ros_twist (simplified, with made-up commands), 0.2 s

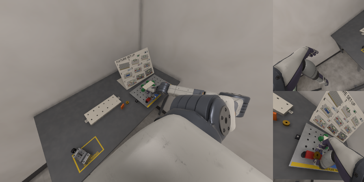R 360 -481 67, -2 -1 -100, 96 -27 -1, 25, tips 15 25 124, 24 66 125, 6 66 125, -10 40 66, -21 39 60. L 331 511 484, 0 0 -100, -100 0 0, 96, tips 15 12 123, 21 -106 124, 4 -106 125, -13 -107 122, -28 -104 102. Base. Head -45 50. Camera 104 -54 720, 45 -45 -77, -71 -71 0

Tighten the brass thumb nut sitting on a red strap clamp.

right_twist: {linear: {x: 0.002, y: 0.001, z: 0.006}, angular: {x: 0.00, y: -0.01, z: 0.42}}
right_gripper: {position: 0.023}
right_thumb: {thumb_x: -0.001, thumb_y: -0.016, thumb_z: 0.000}
right_index: {index_x: 0.000, index_y: -0.022, index_z: 0.000}
right_middle: {middle_x: 0.000, middle_y: -0.016, middle_z: 0.002}
right_ring: {ring_x: 0.000, ring_y: 0.000, ring_z: 0.000}
right_little: {little_x: 0.000, little_y: 0.000, little_z: 0.000}
left_twist: {linear: {x: 0.000, y: 0.000, z: 0.000}, angular: {x: 0.00, y: 0.00, z: 0.00}}
left_gripper: {position: 0.096}
left_thumb: {thumb_x: 0.000, thumb_y: 0.000, thumb_z: 0.000}
left_index: {index_x: 0.000, index_y: 0.000, index_z: 0.000}
left_middle: {middle_x: 0.000, middle_y: 0.000, middle_z: 0.000}
left_ring: {ring_x: 0.000, ring_y: 0.000, ring_z: 0.000}
left_little: {little_x: 0.000, little_y: 0.000, little_z: 0.000}
cmd_vel: {linear: {x: 0.000, y: 0.000}, angular: {z: 0.00}}
head: {pan: 0.00, tilt: 0.00}
